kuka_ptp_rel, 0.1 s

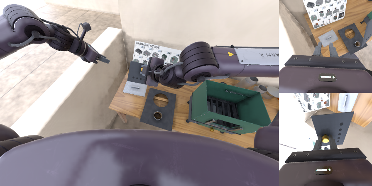R joints 102 43 -94 136 -56 -38 84, 461 1 406, 69 44 -58, -70 18 -69, 23. L joints 109 72 -99 115 -57 9 93, 533 213 401, 43 -44 -79, -71 -70 0, 26. Torso joints 721. Base. Camera 123 6 755, 50 2 -87, 4 -100 0

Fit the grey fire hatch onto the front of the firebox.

R: PTP_REL {A1 0.02, A2 -0.08, A3 0.00, A4 -0.02, A5 -0.06, A6 -0.02, A7 0.08}
R: GRIP(11.9)
L: PTP_REL {A1 0.00, A2 0.05, A3 0.00, A4 0.01, A5 0.01, A6 0.02, A7 -0.04}
SET_base({forward -3.3, left -16.7, turn_left -3.06})
